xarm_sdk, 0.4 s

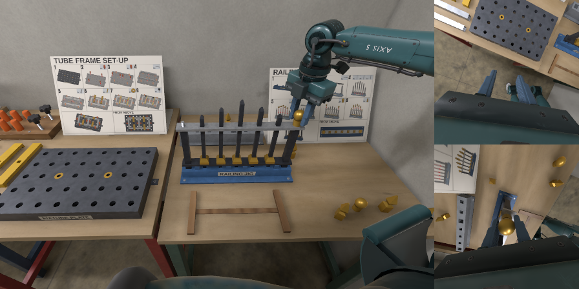R 471 -415 240, 0 -1 -100, -98 -19 0, 31. L 386 268 332, 34 -6 -94, -17 -99 0, 43. Base. Head -21 42. Camera 108 -30 568, 69 -26 -67, -35 -94 0
right.set_servo_cartesian([471.3, -415.4, 239.5, 179.8, -0.4, -79.2])
right.set_gripper_position(238)
left.set_servo_cartesian([385.7, 267.7, 331.9, -179.9, -20.1, -9.8])
left.set_gripper_position(330)
base.move(0.0, 0.0, 0.0)
head.move(-20.7, 42.0)

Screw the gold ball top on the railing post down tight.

right.set_servo_cartesian([470.9, -415.5, 240.5, 179.9, -0.4, -101.4])
right.set_gripper_position(193)
left.set_servo_cartesian([385.6, 268.0, 331.8, -180.0, -20.1, -9.8])
base.move(-0.2, -0.2, 0.0)
